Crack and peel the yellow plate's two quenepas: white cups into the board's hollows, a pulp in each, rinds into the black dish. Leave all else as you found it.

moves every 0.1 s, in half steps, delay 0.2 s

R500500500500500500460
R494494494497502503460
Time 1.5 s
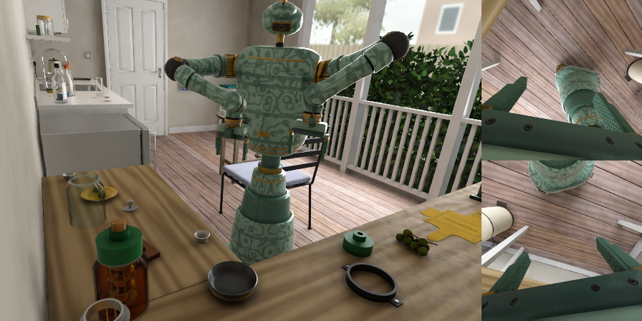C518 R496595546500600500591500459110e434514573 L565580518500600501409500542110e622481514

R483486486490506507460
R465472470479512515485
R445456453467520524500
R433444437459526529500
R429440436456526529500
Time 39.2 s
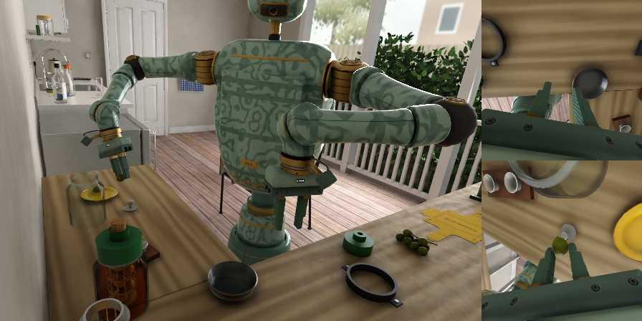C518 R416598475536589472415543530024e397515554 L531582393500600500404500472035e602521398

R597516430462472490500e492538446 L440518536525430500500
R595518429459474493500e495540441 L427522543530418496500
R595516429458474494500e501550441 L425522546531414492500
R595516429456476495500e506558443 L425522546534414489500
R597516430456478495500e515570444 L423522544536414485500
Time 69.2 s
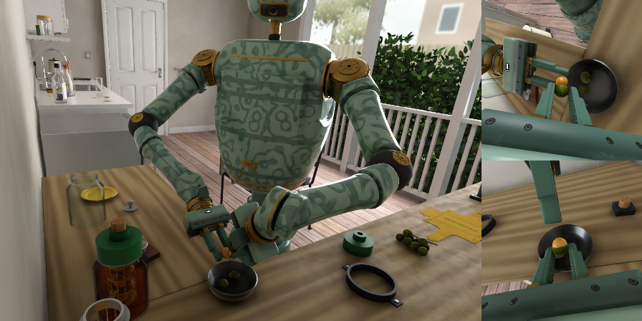C518 R500610401551547428419500442024e425556489 L503600397463574556543567440024e584550404

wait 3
R487500507500504500508
R472500517500510500500 L500502503497500497500
R446498531501520501500 L499512504486500491500
R423498542503528500500 L496522504472500483500
R410498549503532500500 L494534506462498476500e491504503
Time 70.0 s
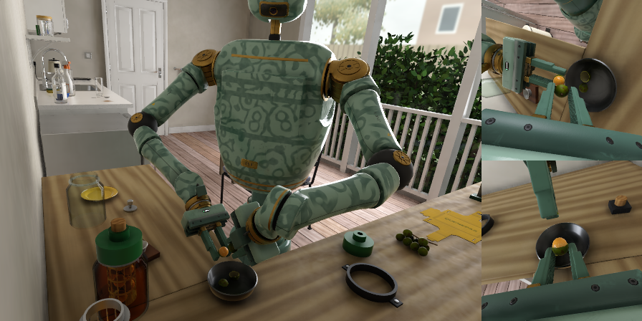C518 R496610403548547426416500446024e422557495 L503600397464575555544566439024e584550404

R406498550501534501500e475520595 L493540507456498473500
R405498551503534503500e479516593 L494548506468498481500
R403498550504536501500e482508588 L499550501483500491500
R403500550503536500500e484502580 L501550501494500497500
R403500550501536501500 L500540500
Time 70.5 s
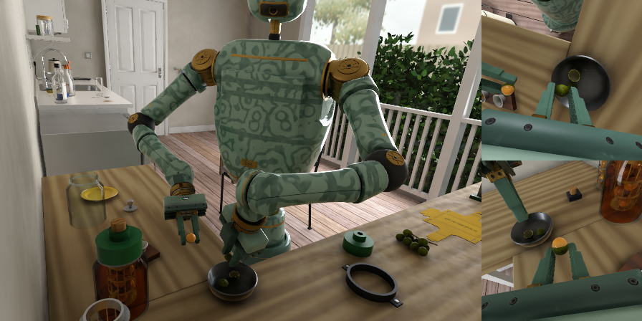C518 R471609416524550417404500473024e415561518 L501610398479593529554536424024e580552405

R406500550501534501500 L500524500
R413498546503532500500
R436498535503524500500
R457500522501516501500
R479500510500508500500
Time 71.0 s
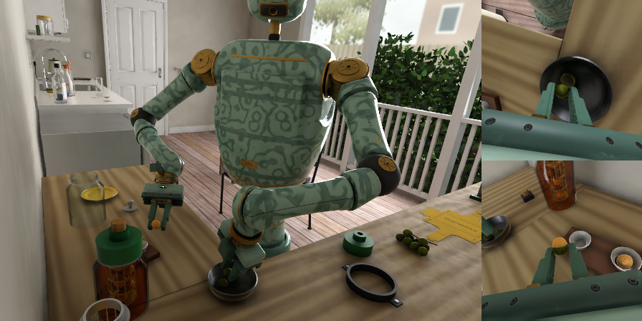C518 R447609428498553415400500502024e411558534 L501618398480594528555534424024e579554407

R493500504500504500500
hold
hold
hold
hold
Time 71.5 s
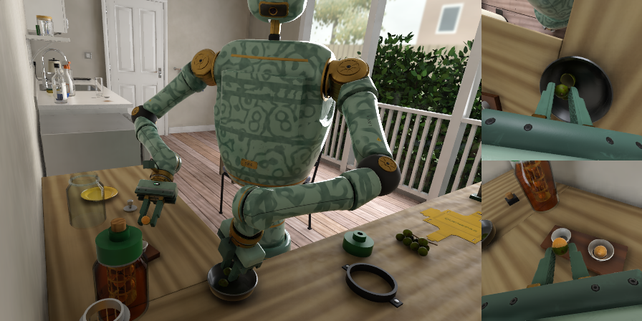C518 R443610430493553415400500508024e411558536 L501617398480594528554534424024e579554407

L501500501500500500511
hold
hold
hold
L500494500
L500484500
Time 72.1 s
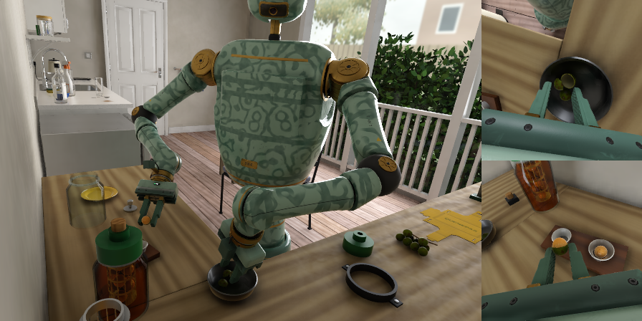C518 R443610430493553415400500508024e411558536 L501618398480594528554535424035e579554407

R500502494504500499500 L504468499
R497508483513500499500 L511452497
R495514472521500499500 L531446495
R493516465530500499500 L557450489
R496514470531500497500 L581458485
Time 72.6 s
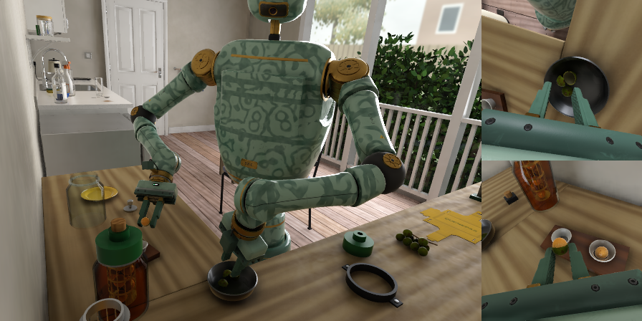C518 R443611428494558419400500508024e410557530 L503610397480594528554534423035e584550404

R500508486530500499500 L598464483
R501504501528500497500 L603468483
R501502507528500497500 L605466481
R500504506528500497500 L602468481
R500502503528500497500 L598470483
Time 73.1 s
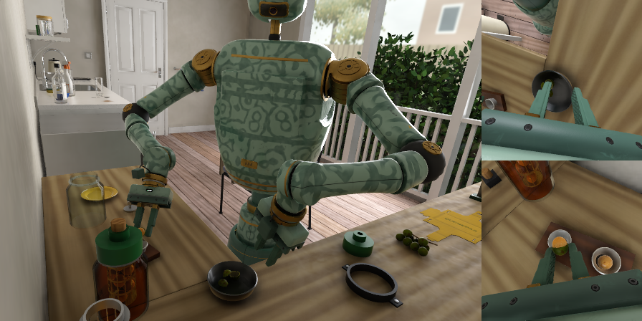C518 R442613423495577436400500508024e408552517 L526600393480594527554534423035e606541405

R500500503531500497500 L582476487
R499500501535500499500 L557480489
R500498500537500498500 L531490495
R500496500538500496500 L513496499
R499494501538500496500
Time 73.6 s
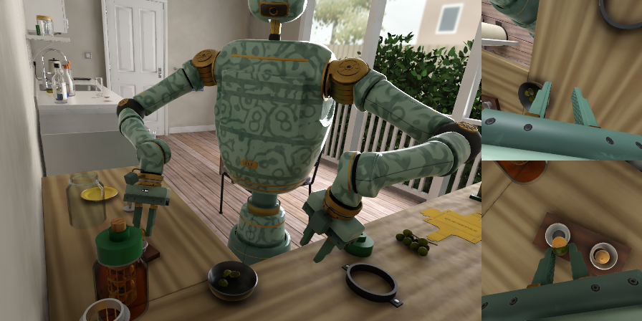C518 R442614423497592460400500508024e409547505 L546593389480594528554534423035e620533410

R499494501537500498500
R500494500534500498500 L500500500
R500494500531500497500
R500494500521500499500
hold
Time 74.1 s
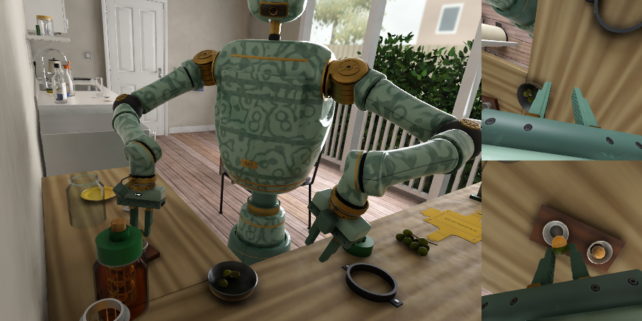C518 R442613423500600491400500507024e413542491 L547593389480594528554534423035e620533410

hold
hold
hold
hold
R501490501
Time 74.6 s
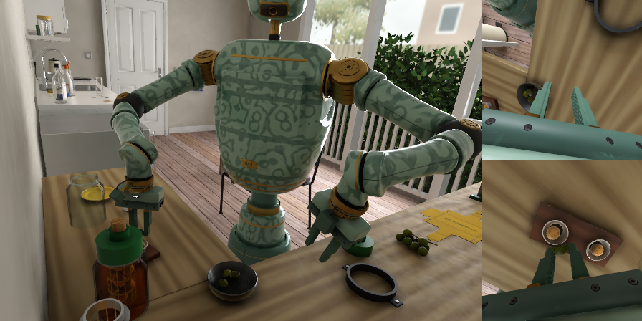C518 R442613423500600498400500507024e414542490 L547593389480594528554534423035e620533410

R504480499
R518472490499502499500
R537472478494502497500
R563482464490500498500
R582492453486498497500
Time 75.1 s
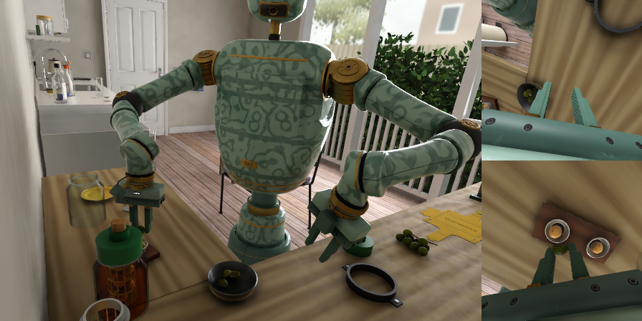C518 R445608422500600497400501508024e414540488 L547593389480594528554534423035e620533410

R592498446483500497500
R597500444482500496500
R597502444482500496500
R597502444482500496500
R597502444483500497500
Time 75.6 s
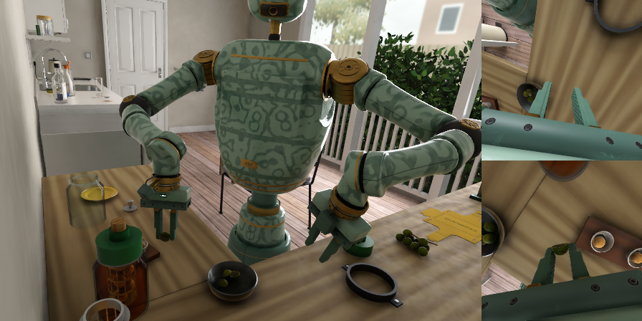C518 R467607409503599484400505507024e427544477 L547593389480594528554534423035e620533410

R597502444483500497500
R597502444482500496500
R594502444482500496500
R581510451484500496500
R564522462489500497500
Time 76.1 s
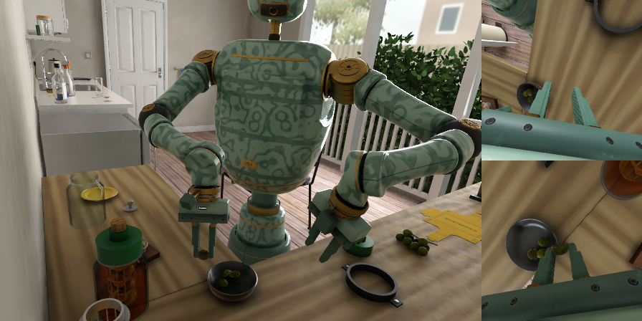C518 R492608395507595470401509507024e446546467 L547593389480594528554534423035e620533410

R538536479493500499500
R516542490494500500500
R501538499
R499524501
R499512501
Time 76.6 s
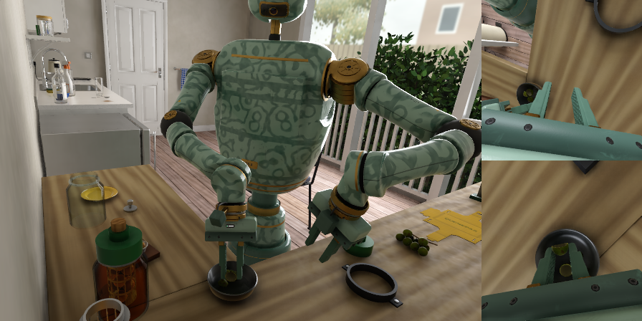C518 R504616388508593464401511506024e458550465 L547593389480594528554534423035e620533410

hold
hold
hold
R499498501500500500511
hold
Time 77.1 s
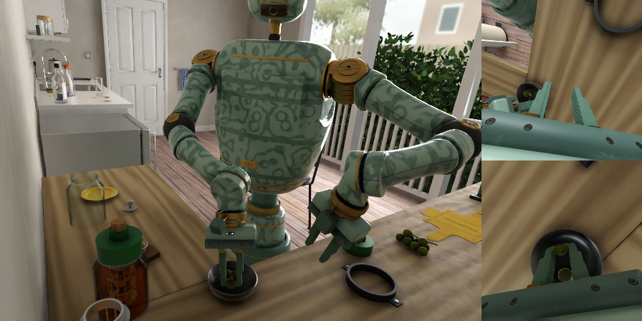C518 R504618388508593463401511506024e458550466 L547593389480594528554534423035e620533410

hold
hold
R500496500
R500488500
R501474501
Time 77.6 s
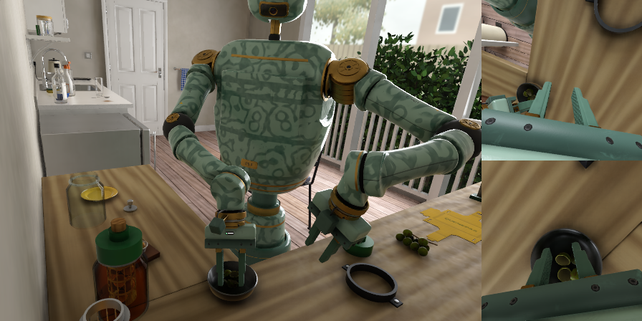C518 R504618388508593463401511506035e458550466 L547593389480594528554534423035e620533410

R500458503
R500442508
R500428514
R500424523
R500424525
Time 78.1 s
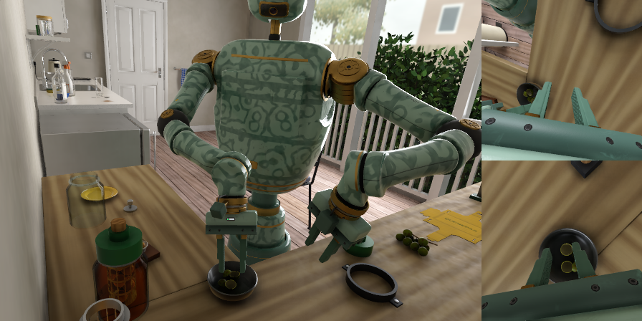C518 R504606389508593463401511506035e453547465 L547593389480594528554534423035e620533410

R500438525
R498456518
R501474510
hold
hold
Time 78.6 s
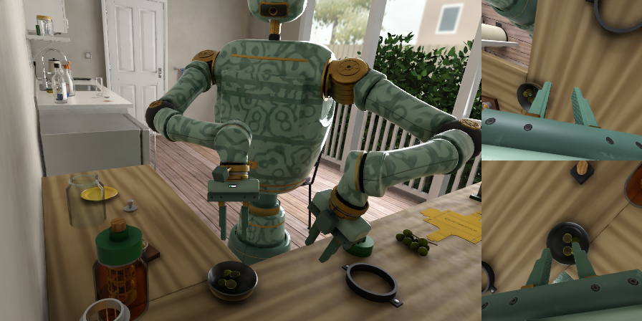C518 R504592394508593463401511506035e446542465 L547593389480594528554534423035e620533410

R499500501
hold
hold
hold
hold
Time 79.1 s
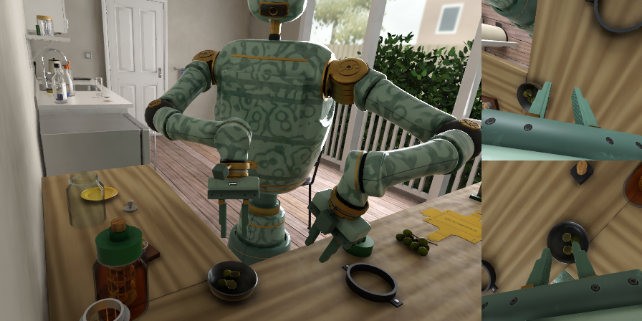C518 R504591395508593463401511506035e446542464 L547593389480594528554534423035e620533410

hold
hold
hold
hold
hold
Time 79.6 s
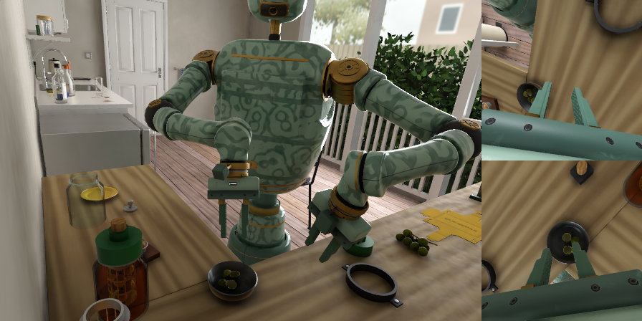C518 R504592394508593463401511506035e446542464 L547593389480594528554534423035e620533410

done
